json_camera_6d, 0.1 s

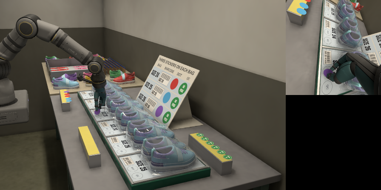R -211 66 1345, -16 98 -8, 34 13 93, 1, tips 12 30 104, 13 49 105, 5 36 63. Base. Camera 505, 1 -95 -30
{"arm": {"position": [-0.211, 0.066, 1.345], "rotation": [-0.926, -0.122, 0.356, 0.341, 0.130, 0.931], "gripper": 0.001, "thumb": [0.012, 0.030, 0.104], "index": [0.013, 0.049, 0.105], "middle": [0.005, 0.036, 0.063]}, "base": [0.000, 0.000, 0.000]}

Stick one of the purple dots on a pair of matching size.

{"arm": {"position": [-0.210, 0.071, 1.348], "rotation": [-0.930, -0.124, 0.347, 0.341, 0.069, 0.938], "gripper": 0.001, "thumb": [0.012, 0.029, 0.104], "index": [0.013, 0.049, 0.105], "middle": [0.005, 0.036, 0.063]}, "base": [0.000, 0.000, 0.000]}
